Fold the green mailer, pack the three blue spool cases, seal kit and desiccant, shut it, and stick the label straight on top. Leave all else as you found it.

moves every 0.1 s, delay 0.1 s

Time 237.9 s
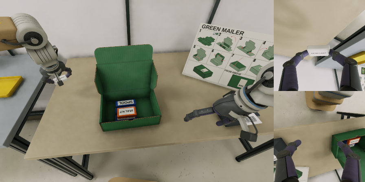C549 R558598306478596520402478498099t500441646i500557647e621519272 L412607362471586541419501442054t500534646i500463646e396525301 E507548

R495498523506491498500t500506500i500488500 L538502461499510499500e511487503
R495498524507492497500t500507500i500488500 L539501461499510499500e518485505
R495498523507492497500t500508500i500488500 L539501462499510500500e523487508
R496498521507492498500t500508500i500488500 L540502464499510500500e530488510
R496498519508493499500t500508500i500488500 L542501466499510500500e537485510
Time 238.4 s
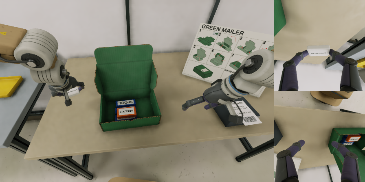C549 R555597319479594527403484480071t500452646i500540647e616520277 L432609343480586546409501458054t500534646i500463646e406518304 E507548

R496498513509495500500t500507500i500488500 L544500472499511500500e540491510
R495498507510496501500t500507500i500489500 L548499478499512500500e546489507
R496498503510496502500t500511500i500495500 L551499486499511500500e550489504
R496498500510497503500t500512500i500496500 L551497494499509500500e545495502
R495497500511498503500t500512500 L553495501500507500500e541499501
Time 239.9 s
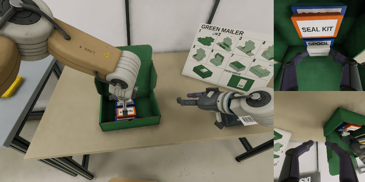C549 R548596327462564567410493457031t500475646i500523646e628538268 L487621345493587549401500486054t500534646i500463646e452526308 E507548

R495497500511497503500 Lt500501500i500499500
R495497500511497503500 Lt500503500i500497500
R494498501511497503500 Lt500504500i500495500
R494498501511498503500
R495498501511498503500 Lt500504500i500499500
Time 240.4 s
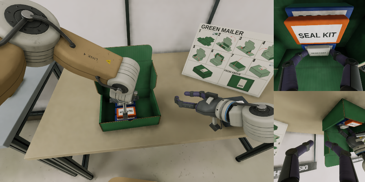C549 R545595328456548576413498451031t500475646i500523646e632551260 L487624345493587549401500486062t500538646i500459646e452528308 E507548

hold
R499498499504499501500
R498498499
hold
hold
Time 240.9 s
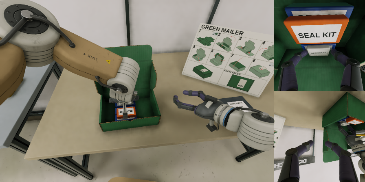C549 R544595329454540579414500450031t500475646i500523646e633556258 L487624345493587550401500486066t500541646i500459646e452528308 E507548

hold
L498499500
hold
hold
hold
L499482494498500500500
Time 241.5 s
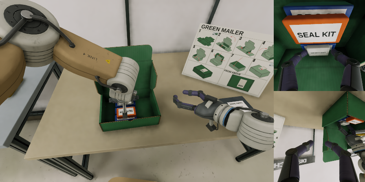C549 R544595329454540579414500450031t500475646i500523646e633556258 L487624346493587549401500486066t500541646i500459646e451528308 E507548

L500467488495500499500
L502467479491500499500
L503474472488500498500
L501478469487502498500
L498480469489504498500
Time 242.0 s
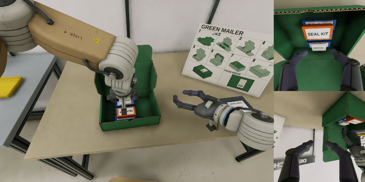C549 R544595329454540579414500450031t500475646i500523646e633556258 L488610334496593535401501487066t500541646i500459646e445517307 E507548

L494480472493508499500
L490479477498512499500
L487477481502515498500
L485476483504516498500
L483476484504516499500e469481491
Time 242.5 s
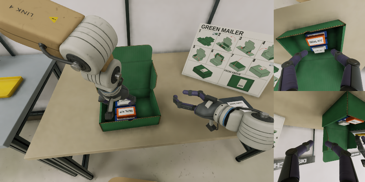C549 R544595329454540579414500450031t500475646i500523646e633556258 L483598323506594534401503510066t500541646i500459646e432508305 E507548

L485478486504515499500e472483490
L490486490503510499500
L496494496
hold
hold
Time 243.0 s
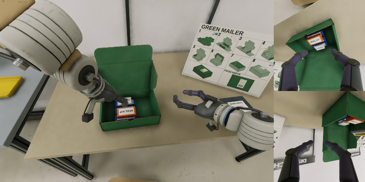C548 R544595329454540579414500450031t500475646i500523646e633556258 L480593319513592536403504524066t500541646i500459646e425503302 E507548

L499499498t500501500
Lt500505502i500495502
Lt500513503i500485503
Lt500523502i500477501
Lt500524499i500475498
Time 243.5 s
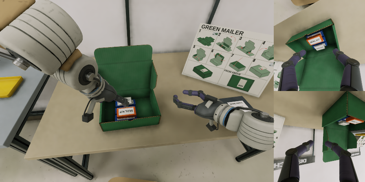C548 R544595329454540579414500450031t500475646i500523646e633556258 L480593319513592536403504524094t500555649i500445649e425503302 E507548

Lt500518497i500481497
Lt500510498
Lt500505499
Li500499500
L499498499t500496500i500505500
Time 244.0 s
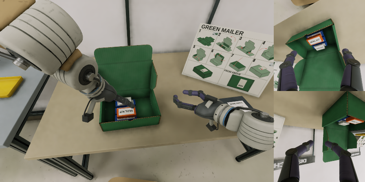C549 R544595329454540579414500450031t500475646i500523646e633556258 L480593319513592536403504524126t500575646i500426646e425503302 E507548

L498494501500503502500t500487500i500513500
L496489504501507503500i500512500
L495487505502509503500t500490500i500511500
L495487505502509503500t500494500i500511500
L495487505502508504500t500495500i500512500
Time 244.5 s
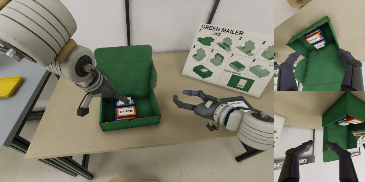C549 R544595329454540579414500450031t500475646i500523646e633556258 L478588321513592536406499535099t500559647i500443647e422501300 E507548

L495487505502508504500t500495500i500511500
L495488504501509504500t500493499i500511496
L495487505501509504500t500492500i500512492
L495487505502508503500t500492500i500513486
L495487505502508503500t500492498i500512488
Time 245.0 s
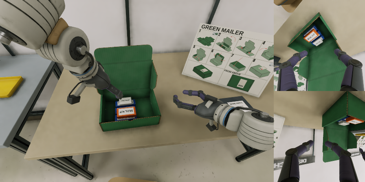C549 R544595329454540579414500450031t500475646i500523646e633556258 L476582325512592537414491550068t500548646i500463639e418498298 E507548

L495487505502509504500t500492494i500504493
L495487505502509504500t500492491i500503497
L495487504501508503500t500490488
L495487504501508503500t500490493
L495487505502509504500t500493500i500510496
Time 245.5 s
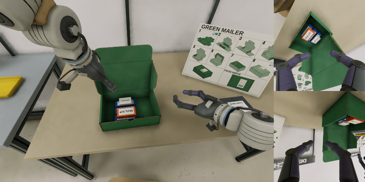C549 R544595329454540579414500450031t500475646i500523646e633556258 L474575328512592537424485563046t500533634i500470631e415496295 E507548

L495487505502509504500t500502501i500500499
L495487505502508504500t500501496
L495487505502508503500t500499494
L495487504502509503500t500498499i500504499e497494493
R497499499 L495487505502509504500t500501501i500499501
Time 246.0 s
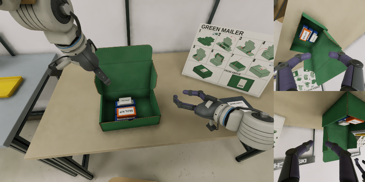C549 R544594329454540579414500450031t500475646i500523646e633556258 L472569331512591538436478574043t500531631i500471630e412493292 E507548

R481496499e488500519 L497487507502508504500t500500499i500502500
R461493500 L498486510501509504500t500499498i500497501
R451492500 L501486516502509504500
R448492500 L505486522503510504500
R450491501e455498541 L510485527503510505500
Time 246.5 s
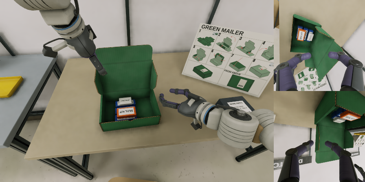C549 R526592329454540579414500450031t500475646i500523646e619559274 L472562339512591539452471582043t500531630i500471630e415491291 E507548

R451491503502500501500e454497536 L513484531503510505500
R455493509504500503500e457503526 L514484532504510505500
R457494515506500504500e459505520 L514484533504510505500
R461495522509500505500 L514485533504510504500
R466496526510500505500 L513487533504510504500
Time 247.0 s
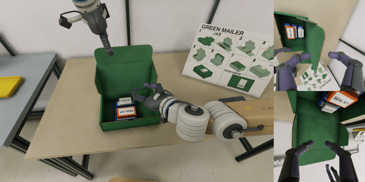C549 R502589336452531582414499450031t500475646i500524646e596559288 L479554356511590541471463588044t500531630i500470630e429490293 E507548

R472497527509500505500 L511492531504509504500
R478499525506500504500 L510496529503507503500
R483501522504500502500 L509502527502505503500
R488503520 L507507525502504502500
R494503513 L504514519502503502500
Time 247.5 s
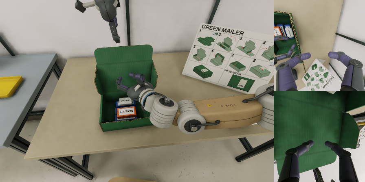C549 R490589350451521585413500450031t500475646i500524646e583562291 L484554372511590542484459590044t500531630i500470630e445496296 E507548

L502518513502502501500
L501513506
hold
L500500498
hold
hold
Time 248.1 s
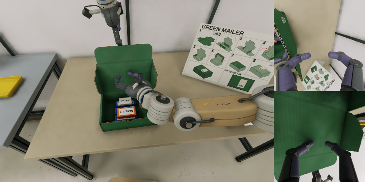C549 R490589351451521585414500450031t500476646i500524646e582562291 L485559376511589544486458590043t500531630i500470630e447500298 E507548

hold
L500500498
R500498500t500499500 L501500497
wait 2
Rt500498500
hold
L500501497500501500500
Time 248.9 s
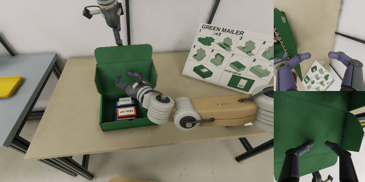C549 R490589351451521585413500450030t500476645i500524646e582562291 L485559376511589543487458590043t500531630i500471630e447500298 E507548

L501505494
Rt500497501 L502509489
L503509485
L503507483i500498501
L502506482
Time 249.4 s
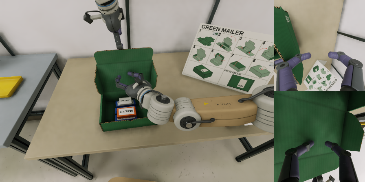C548 R490589351451521585413500450030t500477645i500524646e582562291 L486562371512590543487459590043t500531630i500471630e442498299 E507548

L502507481
Rt500496502 L502507481i500498501
Rt500495502 L503508481
L502509482i500497500
Rt500494502 L502511482
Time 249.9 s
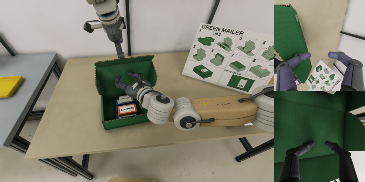C549 R489590351451521585414500450029t500478645i500524646e582562291 L488567362512590543487459590043t500531630i500471631e437497298 E507548

Rt500493502 L501512483e495500500
L501514483
Rt500492502 L501516484
L501514487i500493501
L500508492i500493502
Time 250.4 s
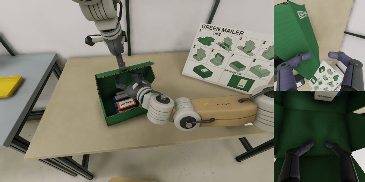C549 R489590351451521585414500450031t500475646i500524646e582562291 L489573355512589543487458590040t500531630i500473630e434497299 E507548

Rt500494501 L500503496i500492502
hold
Li500492502
Rt500496501 L500499497501498502500
L502496495501493505500
Rt500497501 L504495494501489506500i500492501
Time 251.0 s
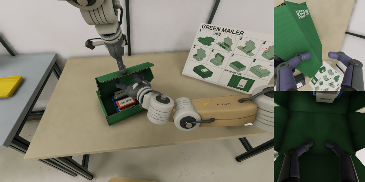C549 R490590351451521585413500450033t500474646i500524646e583562291 L489574354509590544486458590042t500530630i500471631e438497298 E507548

L504497493501488504500
Rt500498501 L503501492501488501500
L502504490501489498500
L501506490501491497500
Rt500498500 L501507491501493497500
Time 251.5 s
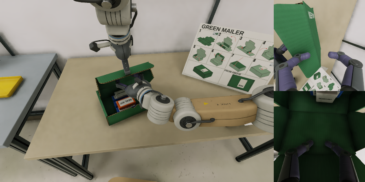C549 R490590351451521585413500450032t500474647i500524646e582562291 L490574351498589545469457585045t500530630i500469631e444497297 E507548

L500507492500494498500i500496501
L500507493500495498500
L500506494501496499500i500497501
Rt500499501 L500503496501498499500
L500501498i500498501
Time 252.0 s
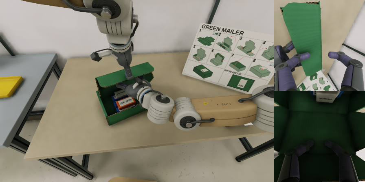C549 R490590351451521585413500450032t500474646i500524646e582562291 L490577348497589545460458581046t500530630i500468631e444498298 E507548

hold
Li500498501
R502499495 L500502499500500500500i500499501
R508502485e506497500 L500505498498500500500
R513505478t500501499 L499508498497500499500
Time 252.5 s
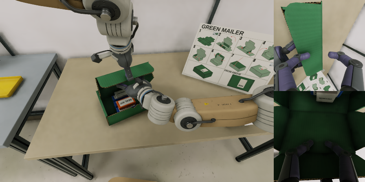C549 R491590349451521585414500450033t500474647i500524646e584562291 L490578348498590543460460582045t500530630i500468631e444499299 E507548

R516506476498500499500 L499509499497500498500
R518508477494500497500 L498509500498500498500i500500501
R521509480491500495500 L498508500497500499500
R523509484489498494500 L498508501497500499500i500501500
R525507488488495493500 L498508502497500498500
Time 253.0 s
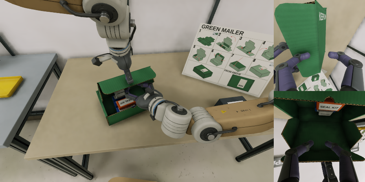C549 R501594339451533581414499449032t500475646i500524646e595562288 L490582347501593537459466584045t500530630i500469631e442502301 E507548

R529506493490492493500e537490487 L497508502496500498500
R532506498493488494500 L497507502496500498500i500501501
R532505502495484495500 L497506502496499498500
R532503504496481496500 L497506502496500498500
R532502504498481496500 L498505502498500498500
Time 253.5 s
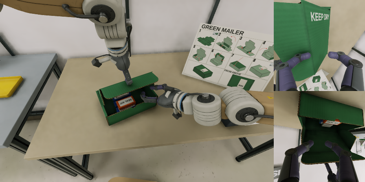C549 R517598338439547564428500430032t500475646i500524646e615554279 L489586348504595530457475587044t500530630i500470631e440505303 E507548

R531503504498481496500 L498502501499500499500
R531505503498480497500
R531508500498480497500
R531513497498481497500 L498500499i500501500
R531518495498481496500
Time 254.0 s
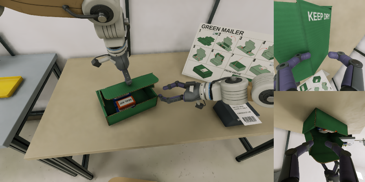C549 R533603338424552538456501410032t500475646i500524646e624549272 L489587349505596529457476587044t500530630i500470631e439506303 E507548

R530520494499481497500
R529521492498481497500
R529521492498480497500
R529521492498480496500
R523516493499485497500
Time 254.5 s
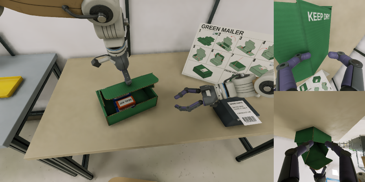C549 R550615334419557508490500400032t500475646i500524646e620548275 L489587349505596529457476587043t500530630i500471631e439506303 E507548

R511507496500492498500
Li500500499
hold
hold
hold
